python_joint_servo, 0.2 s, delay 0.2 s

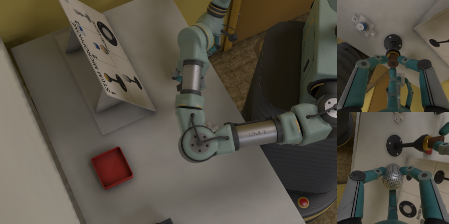R joints 92 45 -98 133 -128 57 -122, 421 -41 113, 25 58 -77, 86 24 46, 35, tips 0 -26 145, 22 13 146, -23 13 145. L joints 89 26 -73 112 -134 134 51, 429 84 168, 0 0 -100, 97 24 0, 25, tips 0 21 146, 18 -10 146, -18 -10 146. Torso joints 299. Base. Camera 403 880 1687, 5 -41 -91, -99 -14 1
right.servo_j([1.600, 0.785, -1.709, 2.330, -2.229, 0.990, -2.121])
right.gripper.move(0.035)
right.move_thumb(0.000, -0.026, 0.145)
right.move_index(0.022, 0.013, 0.146)
right.move_middle(-0.023, 0.013, 0.145)
left.servo_j([1.557, 0.449, -1.268, 1.962, -2.341, 2.344, 0.898])
left.gripper.move(0.025)
left.move_thumb(0.000, 0.021, 0.146)
left.move_index(0.018, -0.010, 0.146)
left.move_middle(-0.018, -0.010, 0.146)
torso.move(0.299)
base.move(0.000, 0.000, 0.000)

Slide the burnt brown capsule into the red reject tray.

right.servo_j([1.600, 0.785, -1.709, 2.331, -2.232, 0.991, -2.120])
right.gripper.move(0.021)
right.move_thumb(0.000, 0.006, 0.128)
right.move_index(-0.016, -0.009, 0.118)
right.move_middle(0.015, -0.010, 0.116)
left.servo_j([1.544, 0.450, -1.272, 1.967, -2.349, 2.335, 0.904])
left.gripper.move(0.005)
left.move_thumb(0.000, -0.003, 0.133)
left.move_index(-0.012, 0.007, 0.125)
left.move_middle(0.012, 0.007, 0.125)
